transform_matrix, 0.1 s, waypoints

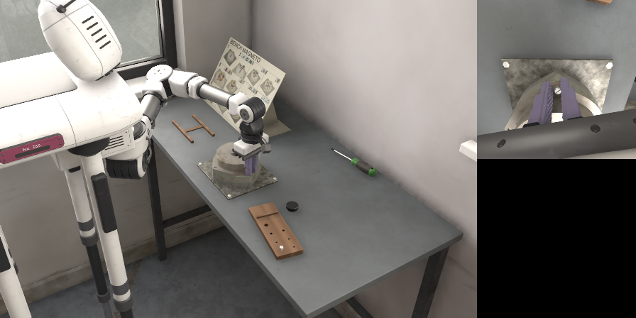R 621 -71 71, 0 0 -100, -98 -22 0, 13. Base. Camera -118 -1211 1065, 42 70 -57, 85 -52 0
matrix: 0.220 -0.975 0.002 0.621 -0.975 -0.220 0.004 -0.071 -0.004 -0.003 -1.000 0.071; gripper: 0.013
base: 0.000 0.000 0.000

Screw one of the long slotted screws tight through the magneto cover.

matrix: 0.636 -0.771 -0.001 0.623 -0.771 -0.636 0.003 -0.069 -0.003 -0.002 -1.000 0.071
